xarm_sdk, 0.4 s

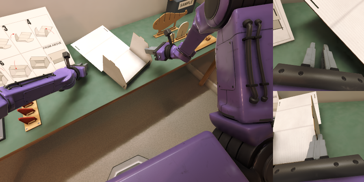R 616 -319 106, 81 42 -41, 46 -89 1, 1. L 732 27 25, 77 -40 -50, -46 -89 0, 20. Camera 115 -28 578, 50 -23 -83, -41 -91 0
right.set_servo_cartesian([616.1, -319.5, 106.4, 178.8, -65.9, 28.7])
right.set_gripper_position(9)
left.set_servo_cartesian([732.0, 26.7, 25.3, -179.6, -59.9, -27.7])
left.set_gripper_position(181)

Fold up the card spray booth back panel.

right.set_servo_cartesian([620.7, -317.9, 98.9, 178.3, -63.5, 29.2])
right.set_gripper_position(0)
left.set_servo_cartesian([753.5, 4.5, 38.4, -180.4, -60.2, -29.5])
